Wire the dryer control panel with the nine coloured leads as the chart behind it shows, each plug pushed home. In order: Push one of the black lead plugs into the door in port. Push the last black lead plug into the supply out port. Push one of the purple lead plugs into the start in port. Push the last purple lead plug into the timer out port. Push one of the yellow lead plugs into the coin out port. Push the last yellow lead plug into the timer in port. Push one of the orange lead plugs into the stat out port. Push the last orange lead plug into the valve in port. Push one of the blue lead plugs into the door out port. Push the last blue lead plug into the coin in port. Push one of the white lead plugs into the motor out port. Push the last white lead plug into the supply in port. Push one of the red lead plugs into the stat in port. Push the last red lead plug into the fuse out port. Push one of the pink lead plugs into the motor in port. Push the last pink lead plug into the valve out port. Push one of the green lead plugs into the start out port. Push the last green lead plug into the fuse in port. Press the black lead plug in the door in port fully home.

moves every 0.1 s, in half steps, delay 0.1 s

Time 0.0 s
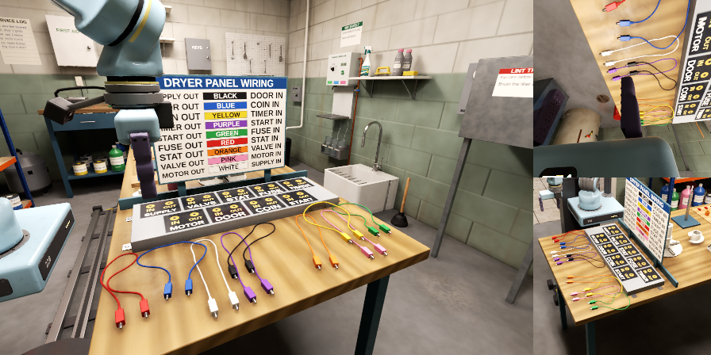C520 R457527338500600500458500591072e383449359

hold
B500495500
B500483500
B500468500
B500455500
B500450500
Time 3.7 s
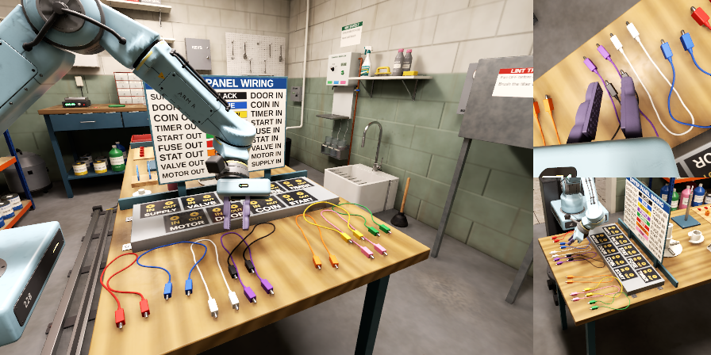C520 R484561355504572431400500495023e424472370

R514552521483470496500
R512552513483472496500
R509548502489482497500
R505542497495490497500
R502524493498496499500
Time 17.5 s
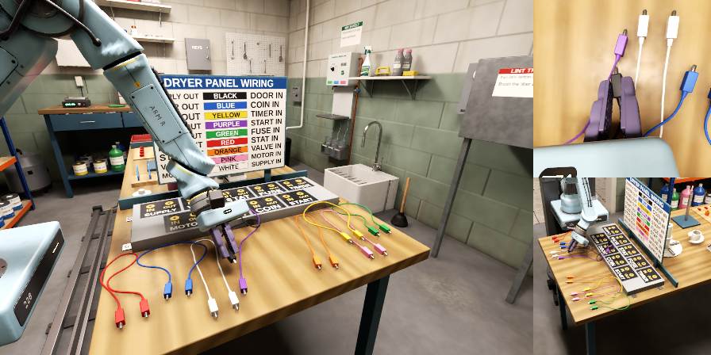C520 R483573354543575450424500435010e421466359

R455458557519486518500
R448462563520486522500
R447466565523486525500
R449472565524486527500
R450478563524488527500
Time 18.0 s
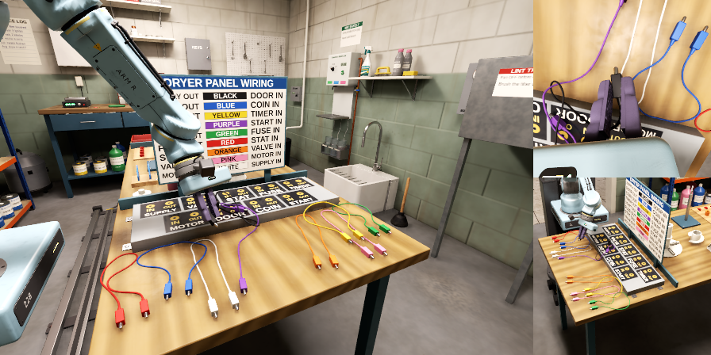C520 R471561369534589470434500425010e408455353

R450482561522490529500
R449484559522490529500
R451488558522490529500
R452492556523492531500
R452494556521494534500
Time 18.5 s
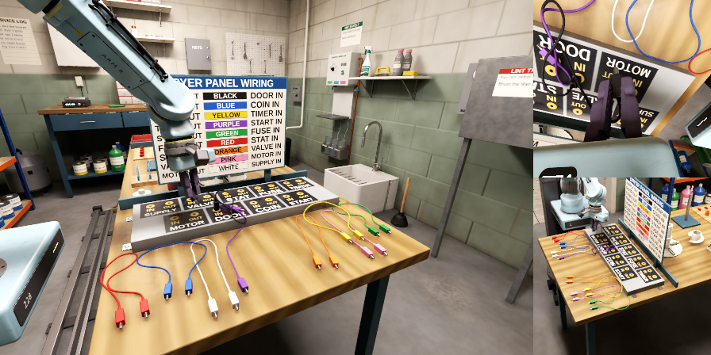C520 R457556385511599492442500418010e406453346

R452496554521494534500e534522473
R454498553521494534500
R454500553521496534500
R452506554519496534500
R453510551519498532500
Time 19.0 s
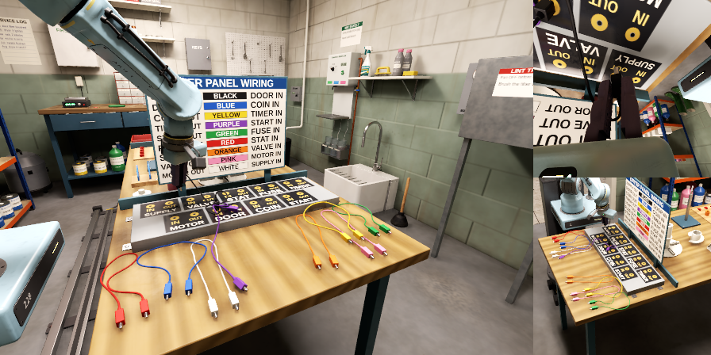C520 R444555400481597512447500415010e414459340

R457516548521498532500
R460526545519498532500
R468538535516498531500
R476548527515498527500
R488548511510500514500
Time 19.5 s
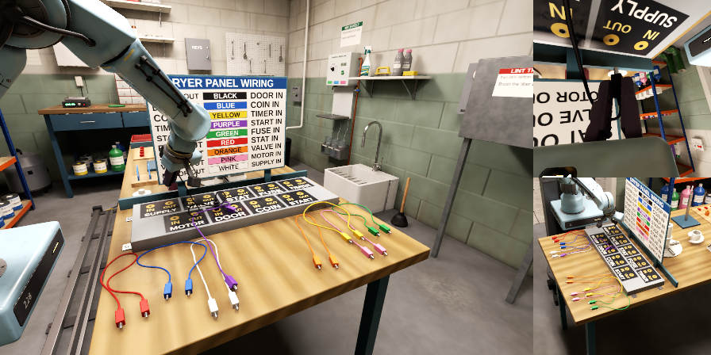C520 R433561413453584527450499414010e429473338

R495542503
R498524501
R500508500500500500500
hold
hold
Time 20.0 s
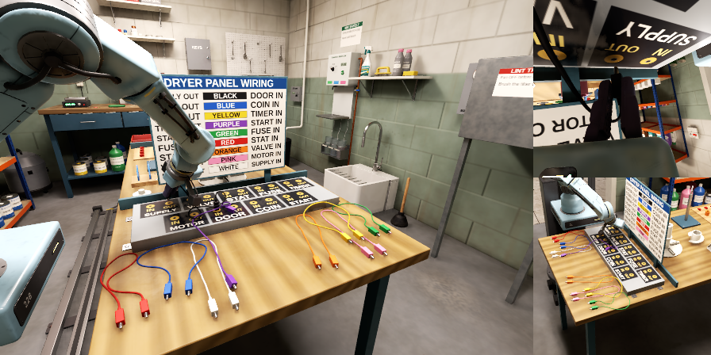C520 R431569415447579530450500413010e436481338

R502506499
R504512499501500502500
R502514501
R500514500
R500516500
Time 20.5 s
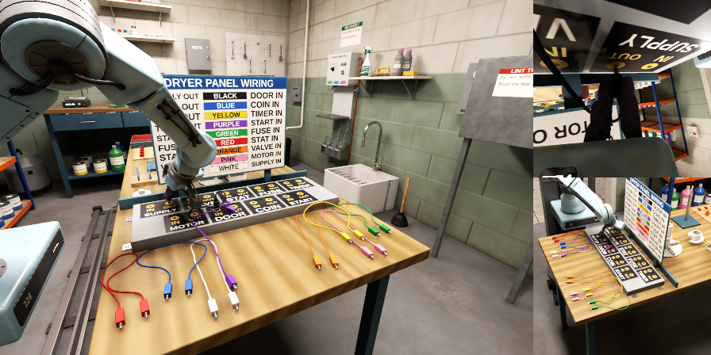C520 R431572415446579531450500413010e437483338

R500522500
R502532499
R501532498
R503530497
R503528497
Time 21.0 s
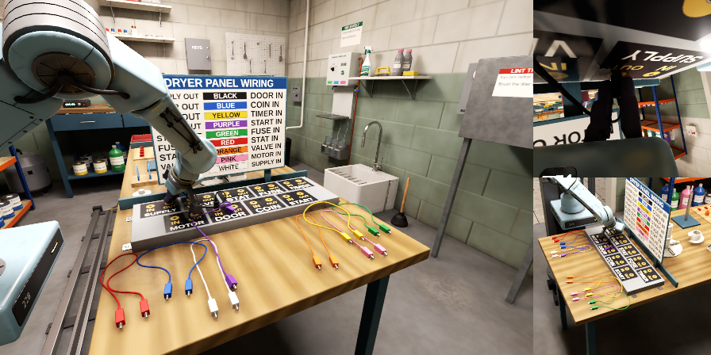C520 R431574415446578532450501413010e439486338

R503514497
R501502498
R501498498
hold
R503498497
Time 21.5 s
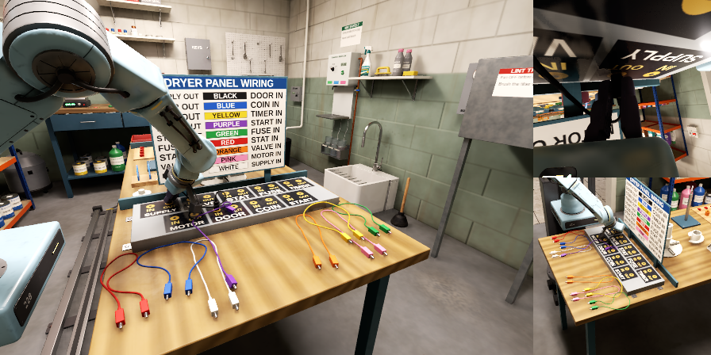C520 R431574415446578531450500413010e438485338

hold
R503498497498500499522
hold
hold
R500500500500500500500
hold
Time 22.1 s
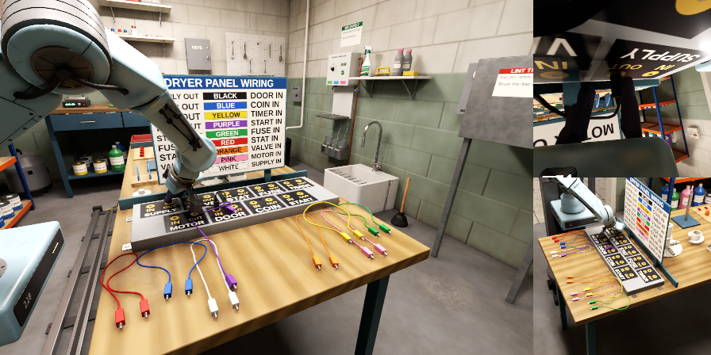C520 R431574414447579530450499413032e438484339

hold
R502498499
R509482494
R519464485
R527446476496496493500
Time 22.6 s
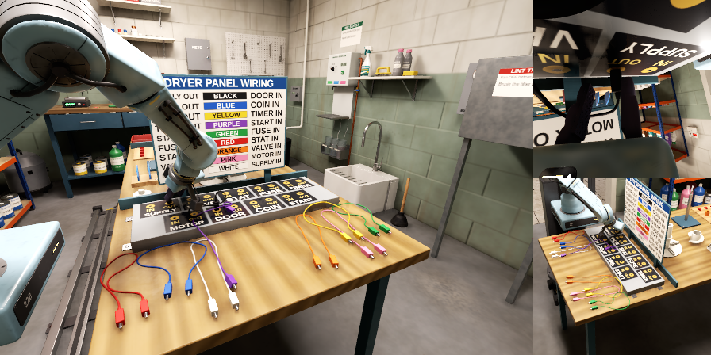C520 R433571413447579530450499413032e437483338

R533436475492492486500
R530432480490488478500
R527432485487488474500
R522436490486488471500
R521442494486488469500
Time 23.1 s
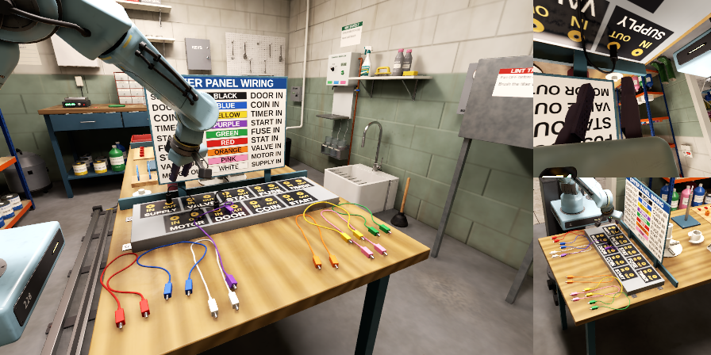C520 R440553408460590519458500409032e426469338

R525448493486488469500
R531454492488490468500
R541466491487490466500
R549478489487492466500
R553490488489492466500
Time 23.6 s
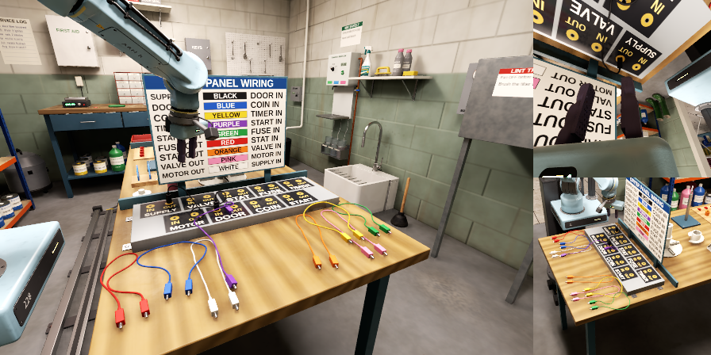C520 R449541406489599504467500406032e412457344

R553502488489494466500
R551510491489494466500
R549516489489494466500
R539524490491494465500
R528534495491496465500
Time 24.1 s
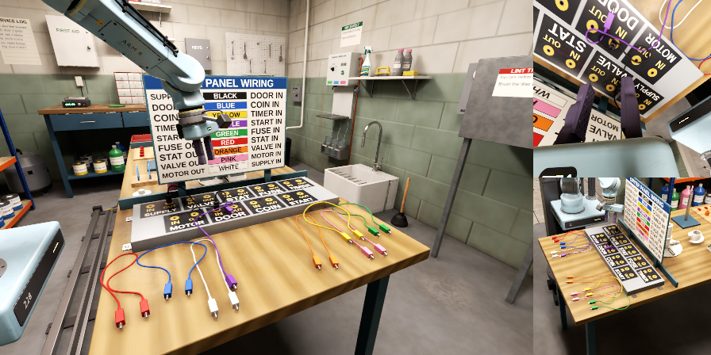C520 R463543402521598493472500404032e408455349

R520540497490496463500
R515542496490496463500
R512540497491496465500
R512542497491498465500
R512544497491498465500e510518547
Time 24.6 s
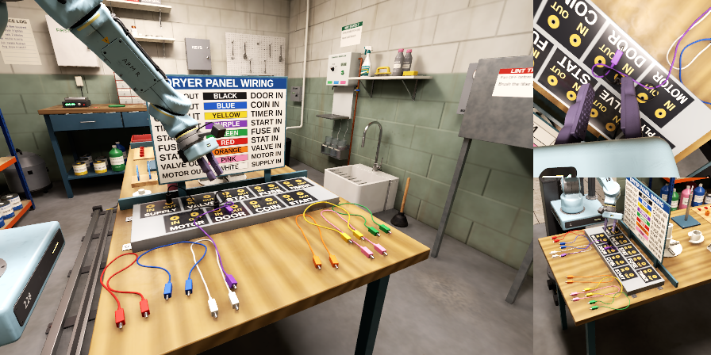C520 R469553401552584486475500403032e406455359

R510542497491498465500e518524547
R509542496493498465500
R510542497493498467500
R508540500495498474500
R506536500496498485500
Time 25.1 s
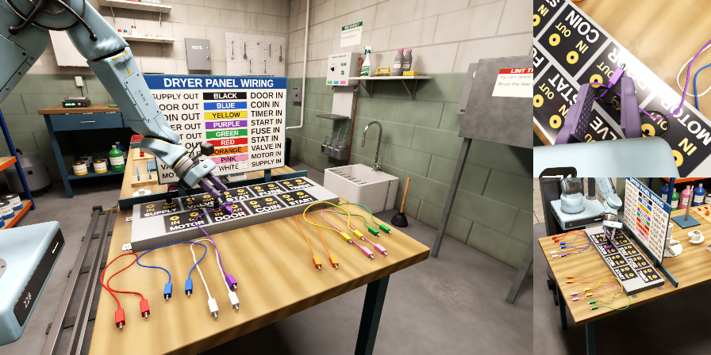C520 R472565401576563482477500403032e411462373

R504522499
hold
hold
R499480502503504512488
R498460507507508525500
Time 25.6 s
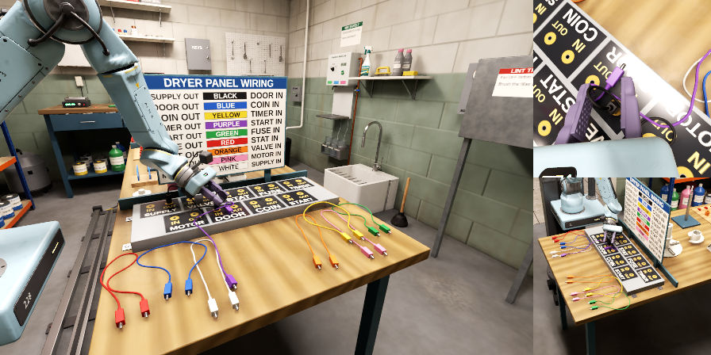C520 R472568401578560481477500403032e414466377

R496450509508512531500
R498454509508514531500
R499456511509516529500
R497458511511520526500
R497462511510524524500
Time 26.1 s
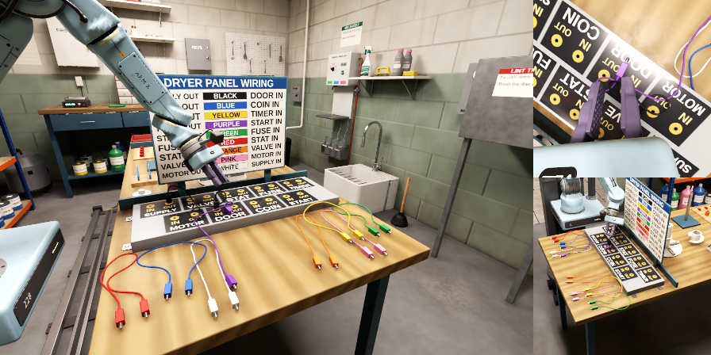C520 R472555403556580479465500407020e408459368

R497470513510526522500
R498492515511526520500
R498518515511528518500
R499532511510530516500
R500536506510532514500
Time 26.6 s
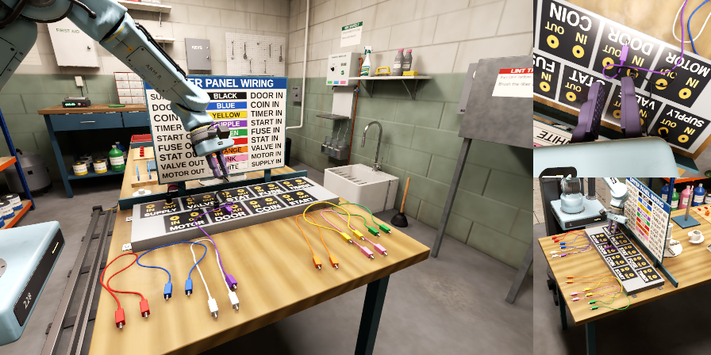C520 R471553407534591477442500418020e412460366

R500538500509532512500
R499540498509532510500
R501538496508532508500
R501538496508530508500
R503538495507522504500e527524493
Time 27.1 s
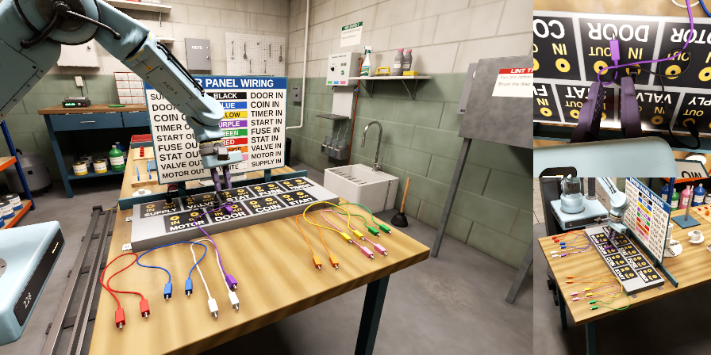C520 R471564407517596477421500439020e420467367

R502536493502512501500
R500526494501504502500
hold
R496506499
hold
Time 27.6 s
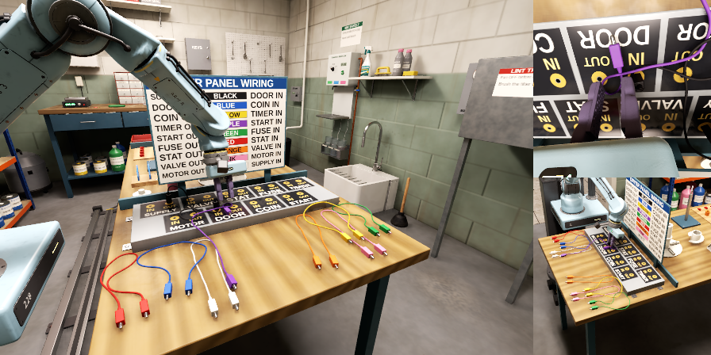C520 R472569406514597479416500446020e424471366

R497506497
R500516485500500500500
R505530472500502500500
R506534467
R510528475
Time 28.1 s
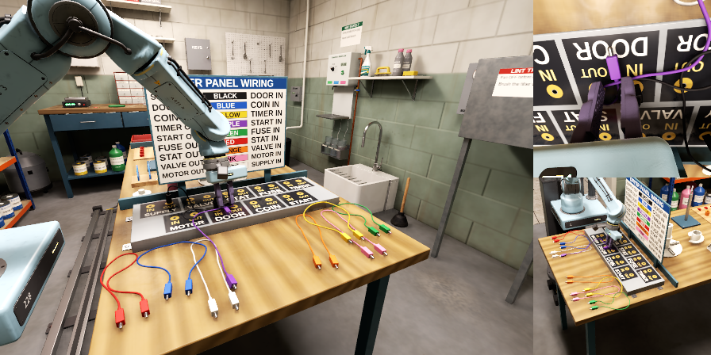C520 R473573402514597478415500447020e425472365

R505512486
hold
hold
R502502499
R502502499500500500479
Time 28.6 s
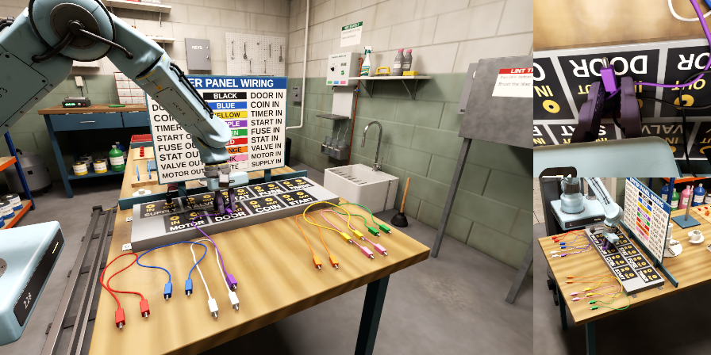C520 R473575400514597478415500447020e427473364

hold
hold
hold
hold
hold
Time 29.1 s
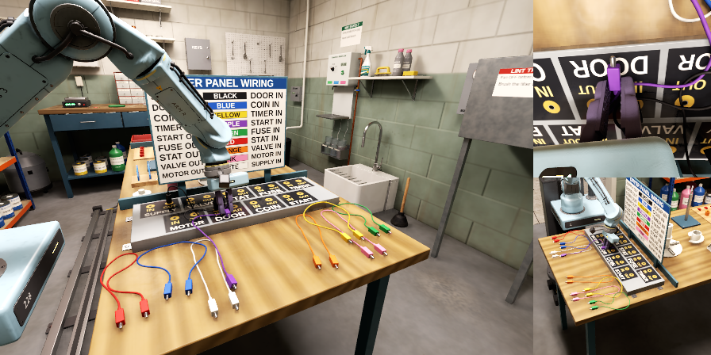C520 R474575400514597478415500447012e427473364

hold
hold
R500500500
R500490500
R500478500
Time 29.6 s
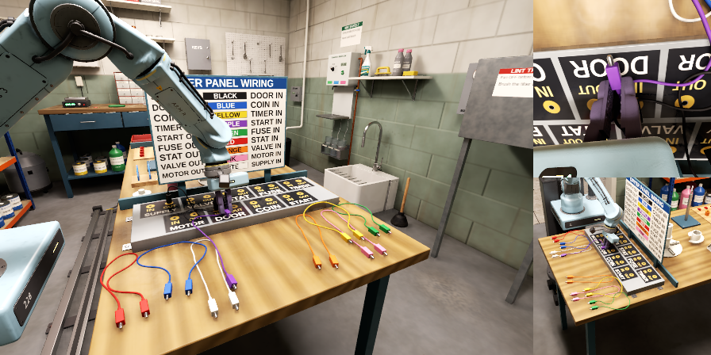C520 R474575400514597478415500447010e427473364

R500464500
R501456502
R500468500
R500488500
hold
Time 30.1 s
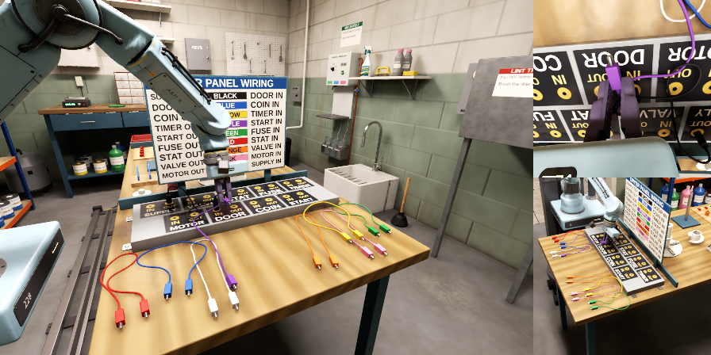C520 R474567400514597478415500447010e423469362

hold
hold
R500474500
R503446497
R515430486500498500500
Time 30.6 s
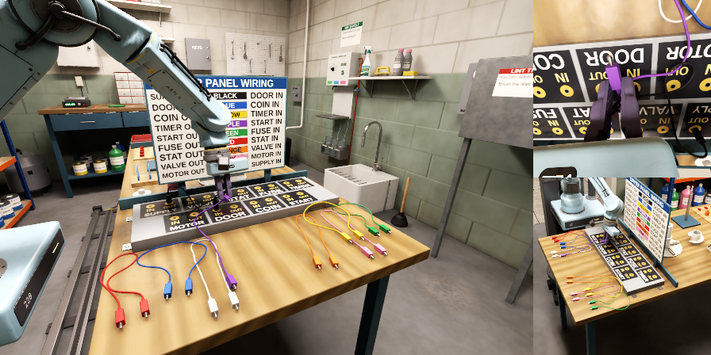C520 R474563400514597478415500447010e422468362

R528434472501496502500
R546470453503492503500
R557512440502488501500
R561550439502488501500
R552568447505486503500
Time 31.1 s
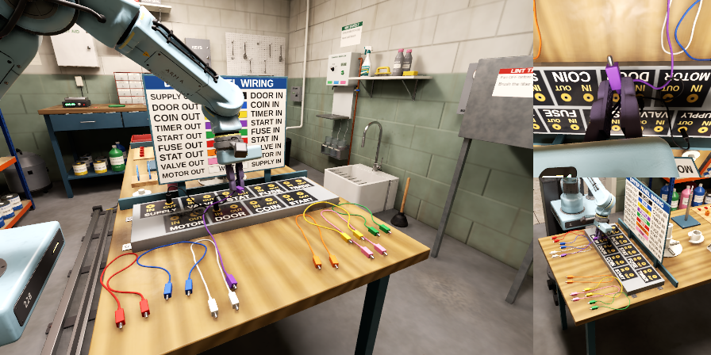C520 R484556388514597481419500441010e421466354

R546576453505486503500e549548465
R542576454502488501500e547550465
R542568456502490501500e540548471
R541558458502490501500e535544474
R537546461502492501500
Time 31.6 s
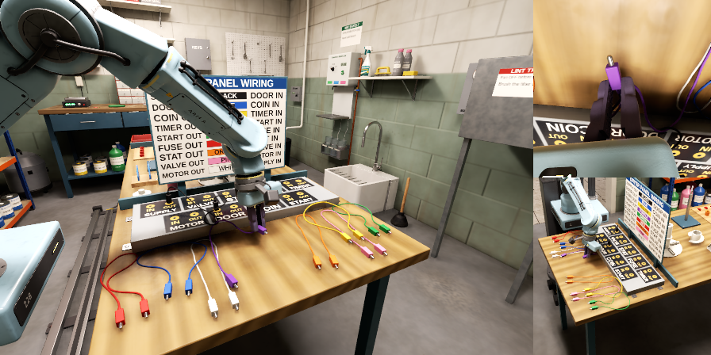C520 R497575375513598485427500432010e434479346

R535534466502494499500
R528524474502496499500
R521518478500498500500
R512510489
hold
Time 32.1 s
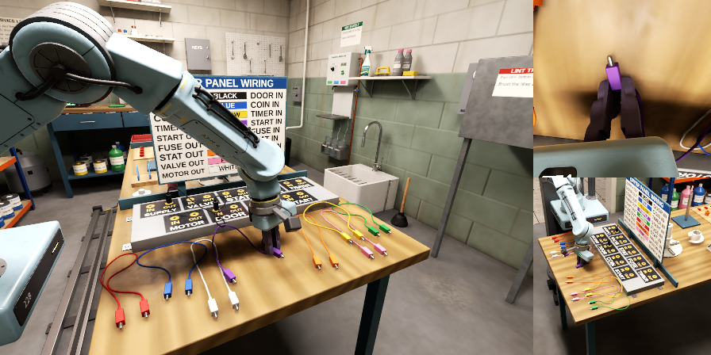C520 R505583368513598487429500429010e440487341

hold
hold
R501502498500500500513
hold
R500504500
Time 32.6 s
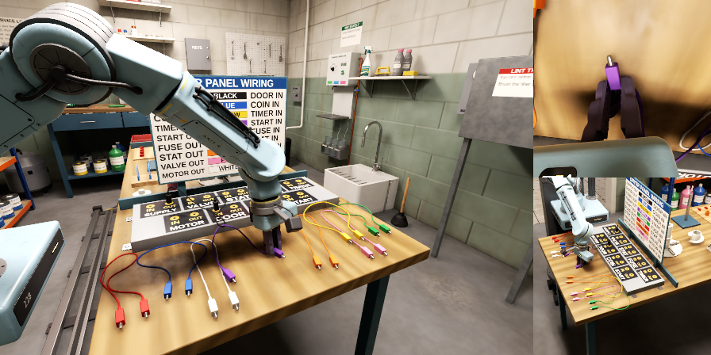C520 R505583367513598487430500429017e440488340

hold
R498490501
R498468499498500499500
R498454499492502492500
R496454501483504482500
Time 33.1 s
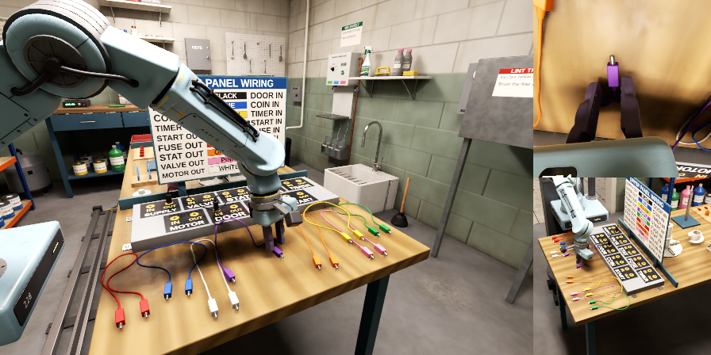C520 R505578367514598486429500429023e439486340

R495458503476506477500
R493462506473508474500
R492468508473508474500
R489472513473506476500
R489484513471506476500e481494561
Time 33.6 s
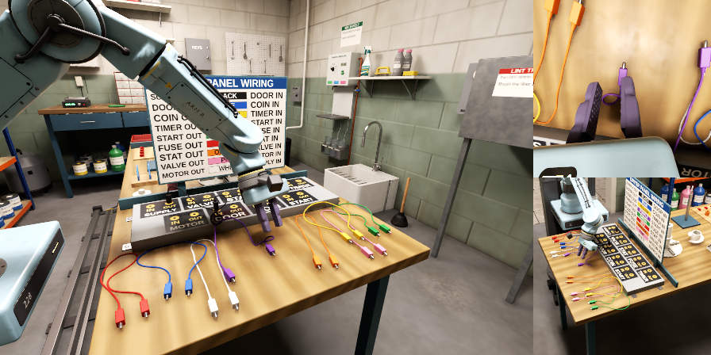C520 R503568369533587463425500434023e431475354

R488500511471508476500
R493518504471508476500
R499526498471506476500
R505534495474504480500
R504538493482504488500
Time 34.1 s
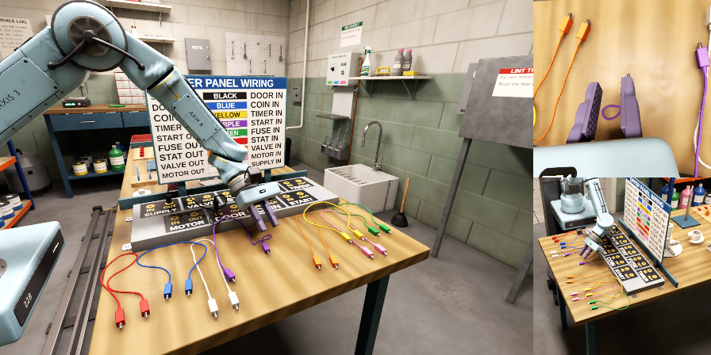C520 R501571370547565440421500439023e428478372

R502530493490502494500
R501514496
hold
hold
hold
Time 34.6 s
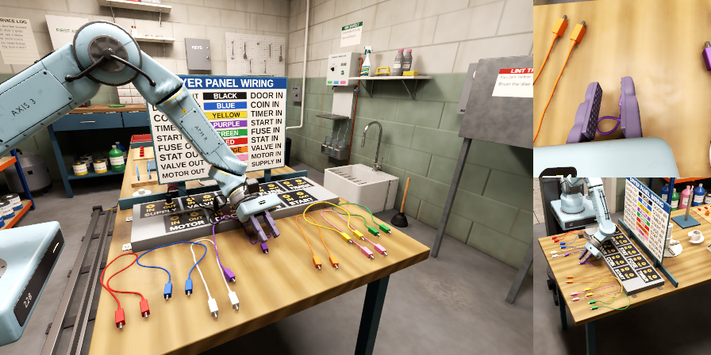C520 R502576369549559435420500440023e430484378

hold
R494498510502514501497
R487498520504528501500
R484498525504532501500
R483500523503532503500
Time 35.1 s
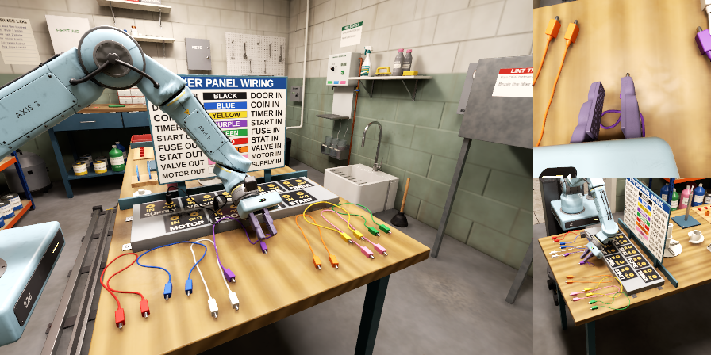C520 R500576372539560431413501451020e431486379

R483502521503532503500
R485504521504530501500
R491500515502518499500
hold
R500500500
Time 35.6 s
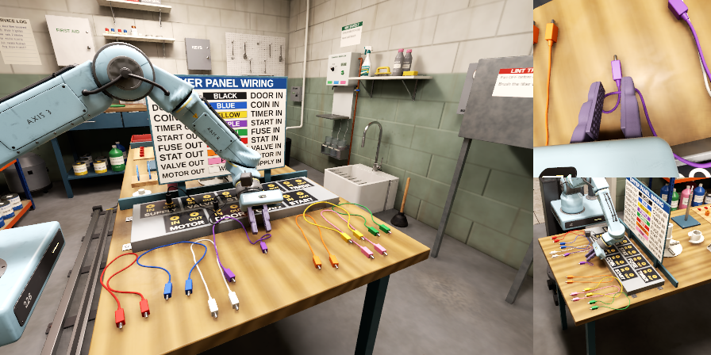C520 R496576377522563425404500473020e432491384

hold
R501502498
R504514484500502500500
R508526473
R509528473501502502500
R507522480
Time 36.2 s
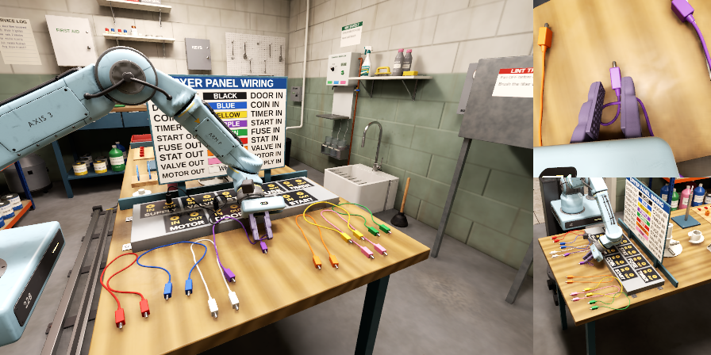C520 R498580373521563425404500474020e434493383

R503512489
hold
R500500500
hold
R500500500499500498479
hold
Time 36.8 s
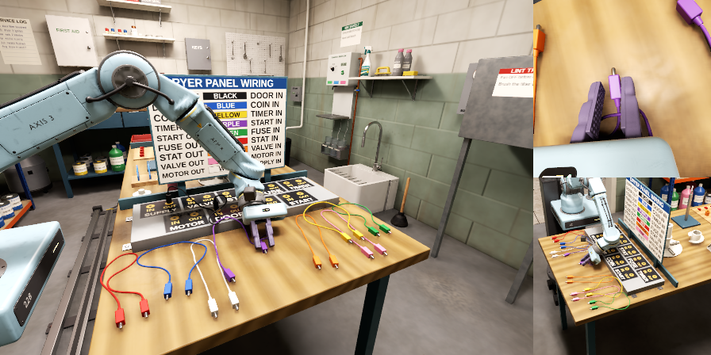C520 R498582371520563425403500474020e435495381

hold
hold
hold
hold
R500498500502500501500
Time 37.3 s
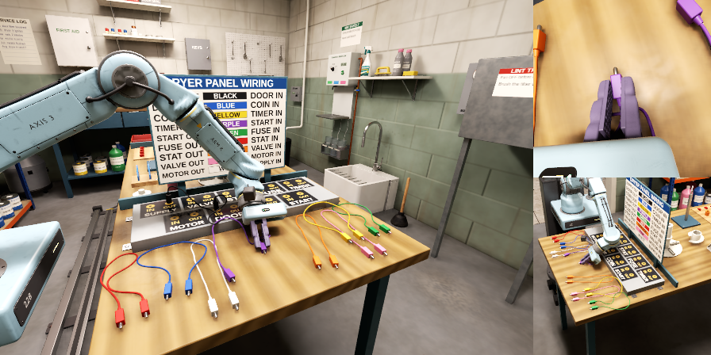C520 R498582371521563425403500474010e435495382

R501490502509502502500
R501480502516502504500
R499468502525500508500
R499462504529500509500e495454439
R499472502520500505500e497470457
